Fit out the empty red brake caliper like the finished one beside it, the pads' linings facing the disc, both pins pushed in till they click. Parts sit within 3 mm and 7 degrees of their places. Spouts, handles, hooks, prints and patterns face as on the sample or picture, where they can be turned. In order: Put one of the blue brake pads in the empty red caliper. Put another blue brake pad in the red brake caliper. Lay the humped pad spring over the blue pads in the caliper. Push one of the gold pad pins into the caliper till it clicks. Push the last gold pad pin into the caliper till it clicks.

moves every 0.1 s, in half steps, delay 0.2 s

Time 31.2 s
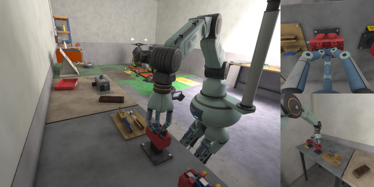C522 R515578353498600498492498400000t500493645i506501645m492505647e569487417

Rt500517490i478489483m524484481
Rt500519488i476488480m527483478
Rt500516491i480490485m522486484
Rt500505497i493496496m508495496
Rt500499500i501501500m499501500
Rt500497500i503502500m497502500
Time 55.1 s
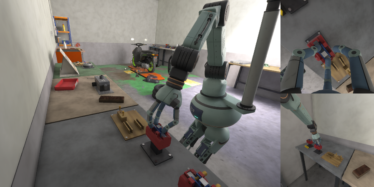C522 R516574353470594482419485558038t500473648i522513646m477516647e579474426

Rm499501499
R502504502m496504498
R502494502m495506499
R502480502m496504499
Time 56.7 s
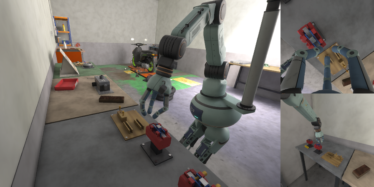C522 R507567365476596485418488556027t500479647i519511647m482511647e577472431

R442516576510498486500
R442520574510498486500
R442526574510498486500
R442528574510498488500
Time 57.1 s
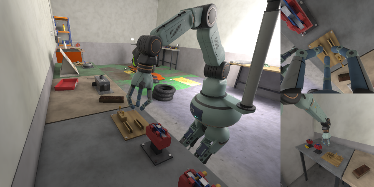C522 R495569382487599492416494554026t500479647i518510647m482510647e569476435

R444530574510498488500
R446532572508498490500
R458540555506500494500
R473544535
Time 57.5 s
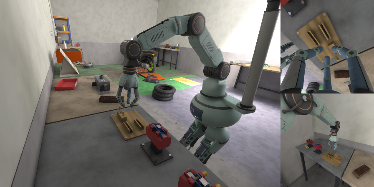C522 R482576398498600498415499552026t500479647i518510647m482510647e558484438

R489530516
R498508504500500500500
hold
hold
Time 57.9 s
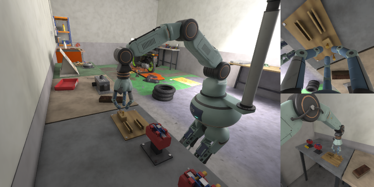C522 R477583405499600500415500552026t500479647i518510647m482510647e551491440

R500520498
R500538496
R500540498
R498530498
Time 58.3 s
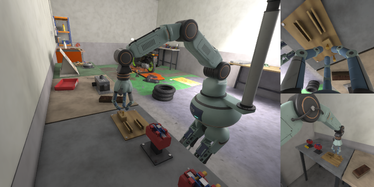C522 R477586404500600500415500552026t500479647i518510647m482510647e551491439

R500516500
R500506500
R500500500
hold
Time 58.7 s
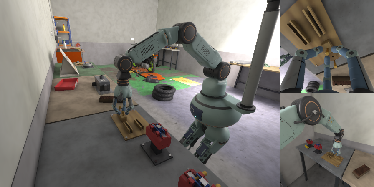C522 R477591404500600500415500552026t500479647i518510647m482510647e549494439

Rt500505500i496498500m505497500
hold
Rt500505500i496498500m505497500
Rt500505500i495497500m505497500
Rt500505500m505497500
Rt500505500i495497500m505497500
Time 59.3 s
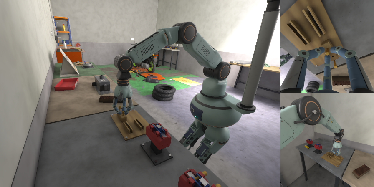C522 R477591404500600500415500552018t500483647i515509647m486508647e549494439

Rt500505500i495497500m505497500
Rt500505497i493496496m507496496
Rt500517490i479488485m521488484
Rt500526481i468481471m532481470
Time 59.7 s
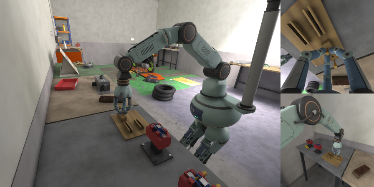C522 R477591404500600500415500552008t500488647i511507648m490506648e549494439

R500496500t500529479i465480467m535480466
R500478500m534481468
R500458500
R504442500496502504500t500527481i466479467
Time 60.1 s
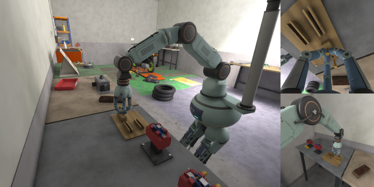C522 R477591404500600500415500552004t500490645i510506646m492504646e549494439

R508434496490502508500t500522486i471481475m529484476
R525438483481506519500t500519488i474483479m525487480
R545452471471508529500
R561472462467510533500t500521487i473483477m527486478
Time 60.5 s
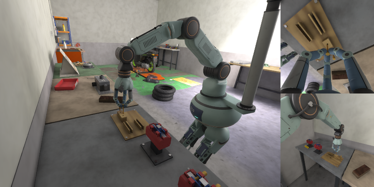C522 R478579404496600496415499553004t500490645i510506646m492504646e554487441

R567490460467510535500t500524484i470481473m530484474
R565502458469512537500t500526482i467480469m532482471
R563504458469512537500t500527481i466479467m533481469
R565504458471512539500
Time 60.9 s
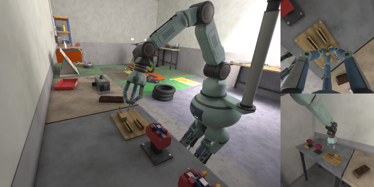C522 R489572395472593475420492560004t500490645i510506646m492504646e571469447

R567506460475512541500m533482469
R571508462477512543500t500525483i468480470m531484472
R571508466481510545500t500520488i474483478m526488480
R571510474485506546500t500522486i471482475m528486477
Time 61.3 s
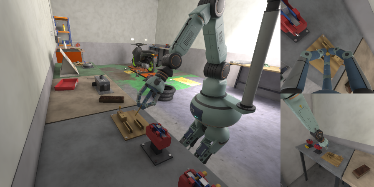C522 R503573386444573461430484570004t500490645i510506646m492504646e583463447

R571512478490504548500t500525483i468480471m531484473
R569514480494502550500t500527481i465479466m533482469
R565516478496500550500
R559516468496498550500
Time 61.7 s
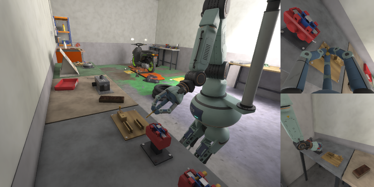C522 R518574380422546458442470576004t500490645i510506646m493504646e584466436

R555518456496496548500
R550520440495496542500
R542520431493496532500
R530516437495498518500
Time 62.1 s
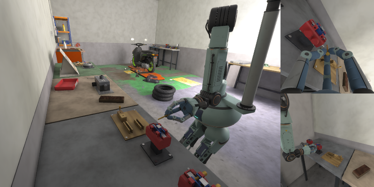C522 R531577374411513456455454576004t500490645i510506646m493504646e583482412

R516510451t500522486i470481474m529486477
R507506472t500519488i474482478m525488481
hold
hold
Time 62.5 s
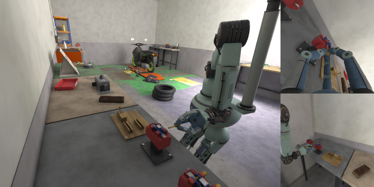C522 R539579361411498455462450578004t500490645i510506646m493504646e588494398

hold
R494500500498496502500
R490502500498492502500
R488502500498492504500
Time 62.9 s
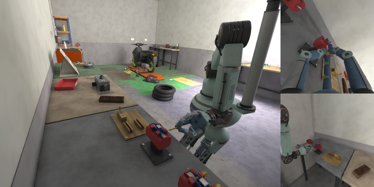C522 R539580360411498455462450578004t500490646i510506646m493504646e588495398

R490502500498492504500
hold
R498500500
hold
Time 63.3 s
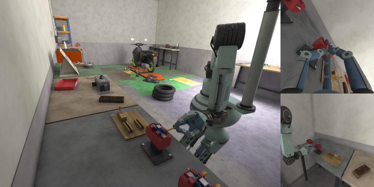C522 R537580360414495450459450576004t500490646i510505646m493504646e584497398

hold
R496500498
R492500494498502502500
R490500492
R488500492
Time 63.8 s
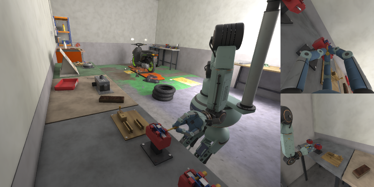C522 R536580360414495449458450576004t500490646i510505646m493504646e583497399

R484500493
R482500491
R480500489
R480500489t501520488i473483477m524488482
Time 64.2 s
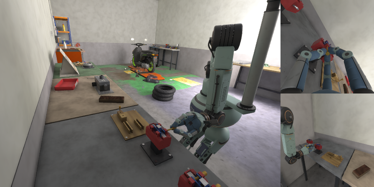C522 R534580358413494450459450577004t500490646i510505646m493504646e582498399

R478500487t501522486i470481473m527486478
R480500489t501525483i467480469m530485474
R482498491t501527481i465478466m533483471
Rt500528480i465481468m533481468
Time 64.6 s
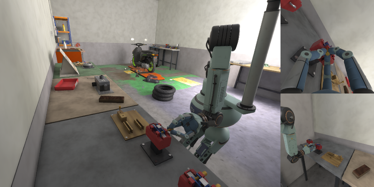C522 R530580356414494450459450576004t500490645i510505646m493504645e580498400

hold
Rm533481469
Rt500521487i472483478m527485478
R496500498t500508496i490494494m510495494
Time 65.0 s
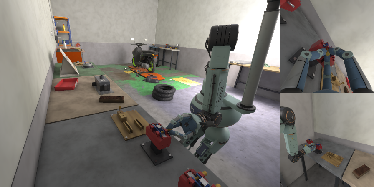C522 R529580355414494450459450576004t500490645i510506646m493503645e580498400

R498500498t500499500i501500500m499501500
R498500498t500497500i502501500m498502500
R498500500
R504500502502502498500
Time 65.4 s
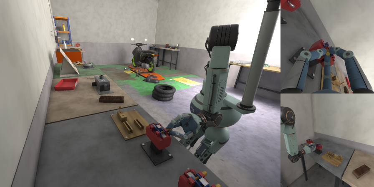C522 R529580355414494450459450577007t500489646i512507646m491505646e580498400

R512498506502502496500
R520498509502502494500
R520498511504504494500
R512498506t500501500m499500500
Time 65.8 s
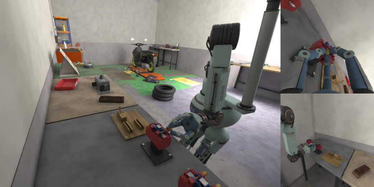C522 R530580356413496451459450576010t500487645i513507646m490506645e581497400

Rt500499501m497501501
Rt500498501i501500500m497502501
Rm497502501
Rt500504501i496498501m503499501
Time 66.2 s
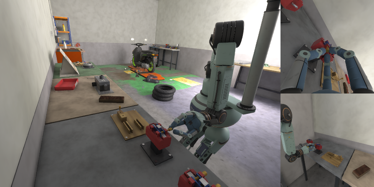C522 R533580357412499452459450576011t500487646i513507646m489506646e583495400

Rt500504500i496498500
Rt500505500i496498500m504498500
Rt500505500i495497500m505497500
Rt500505500m505497500
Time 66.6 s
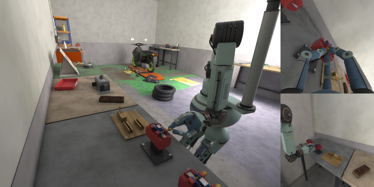C522 R533580357412499452459450576007t500489647i510506647m490506647e583495400

Rt500505500i495497500m505497500
Rt500504498i494497497m506497497
Rt500505497i493496496m507496496
R498500500t500515491i481489486m519489486
R492500496t500525484i470483475m530482474
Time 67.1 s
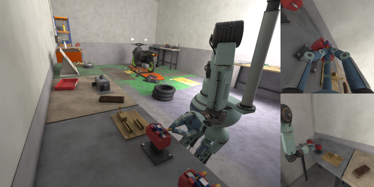C522 R532580357412499452459450576000t500493648i507504648m493504648e583495400

R484500493t500531477i463479463m537479463
R478500489t500528480i466481468m534480468
R472500485t500530478i464479464m536479463
R469500483
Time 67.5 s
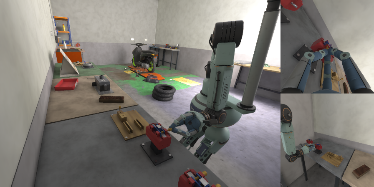C522 R532580357412499452459450576000t500495646i506504647m495504647e583495400

R472500485
R472500487
hold
hold
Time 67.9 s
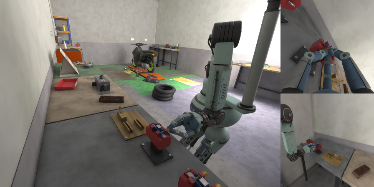C522 R530580356412499452459450576000t500495646i506504647m495504647e582495401

R490500496t500526481i467481469m533480469
R506500510500500498500t500511491i483490485m517490485
R513494538504500492500t500492498i504502497m495502497
R510486566507500482500t500485500i512507500m487507500
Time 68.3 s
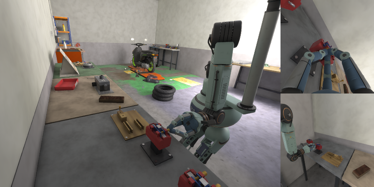C522 R530579356412499452459450576000t500495646i506503647m495504647e582495401

R484478573511502468500t500486502
R454476570513504458500
R444480564510502452500
R442482562510502450500
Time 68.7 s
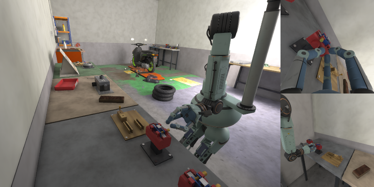C522 R531578365413510452454451574012t500485645i512506645m488507645e582483411

R442486560512502452500
R438488558514500452500
R434494556518498451500
R432498554521496453500
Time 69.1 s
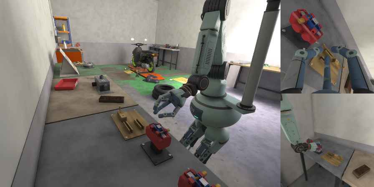C522 R517575381423547456439465571026t500479647i518510646m482510647e583466437

R432500554522494453500
R432502552525492455500
R432504552527490457500
R432506554529490459500
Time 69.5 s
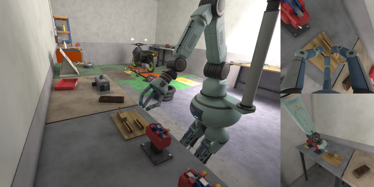C522 R504574391442572462428477566026t500479647i518510646m482510647e583462449

R430506554531492459500
R430504552531492461500
R424504554533494461500
R424510554531496465500
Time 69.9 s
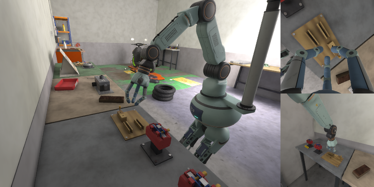C522 R488575404474594479418490556026t500479647i518510646m482510647e570469449

R441528544521500477500
R461544529510500490500
R482532515
R496510504
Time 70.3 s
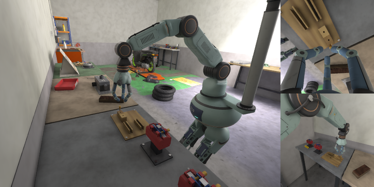C522 R473579416499600498415500552026t500479647i518510646m482510647e551488446

hold
hold
hold
hold
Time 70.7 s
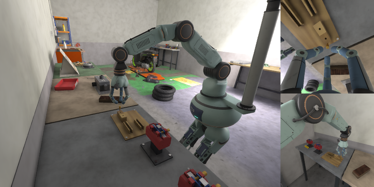C522 R471583418500600500415500552026t500479647i518510646m482510647e548492446

R498518498
R498536498
R498538498
R500530498
R502518500
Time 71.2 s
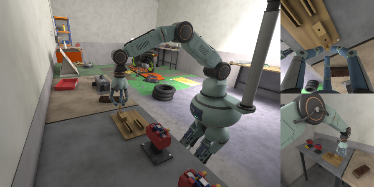C522 R471587418500600500415500552026t500479647i518510646m482510647e547493445

hold
hold
hold
Rt500506500i496498500m504498500
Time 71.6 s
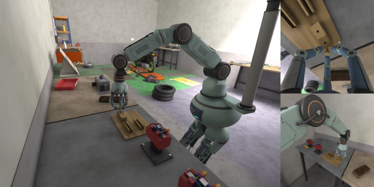C522 R471591418500600500415500552026t500479647i518510646m482510647e546495445

hold
Rt500506500i496498500m504497500
Rt500506500i496498500m504497500
Rt500505500i496498500m504497500
Rt500506500i496498500m505498500
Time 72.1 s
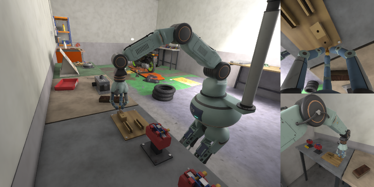C522 R471591418500600500415500552017t500485647i515508647m485509647e546495445

Rt500506500i495497500m505498500
Rt500502499i498499499m502499499
Rt500512493i484491490m516491490
Rt500522484i472483476m528483476
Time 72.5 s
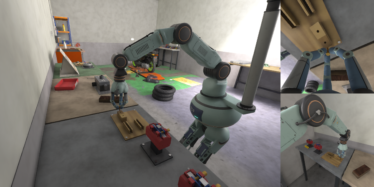C522 R471591418500600500415500552008t500490648i512507647m489507647e546495445

R500498500t500529478i465480466m535479466
R500480500t500527479i466480467
R500458500t500526480i466481469m534481468
R502440498498502504500t500526481
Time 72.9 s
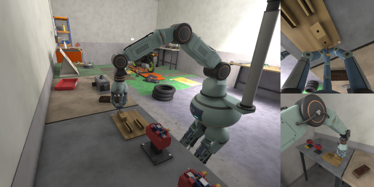C522 R471591418500600500415500552004t500493645i510506646m490505646e546495445

R508436494494504508500
R525438477485506521500
R543450461475508533500
R556472450471508537500
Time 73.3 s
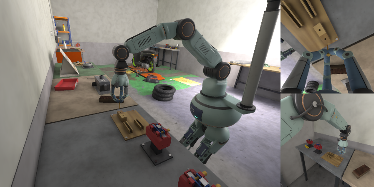C522 R471581417497600498415499553003t500493645i510506645m490505646e551488446

R562492446471508537500
R560500444471510539500
R558502446471510539500t500525482m535482468
R560504446473510541500
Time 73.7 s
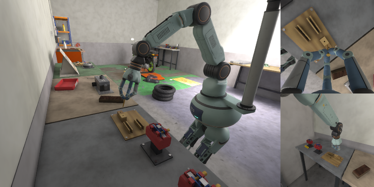C522 R482572406470593479421488560003t500493645i510506645m490505646e569470450

R560504446475510541500
R560504444475510541500
R560504444477508543500
R564508450481506545500
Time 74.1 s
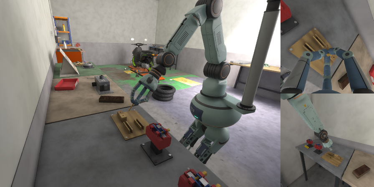C522 R494573394442574465431478569003t500493645i510506645m490505646e580463449

R569510456484504549500
R571510464488502548500
R571512470490500548500
R573516478492496550500
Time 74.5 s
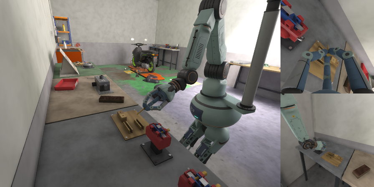C522 R508573384420545460444468576003t500493645i510506645m490505646e581466438

R573518480496494550500i466481468m536482467
R569522468495494542500
R561526456497494530500
R538524451499496516500
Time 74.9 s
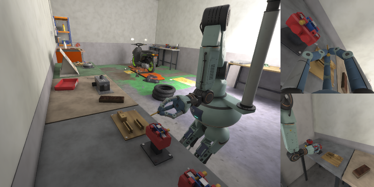C522 R524575379411512457456454577004t500493645i510506645m490505646e578481416

R519518455
R505510474
hold
hold
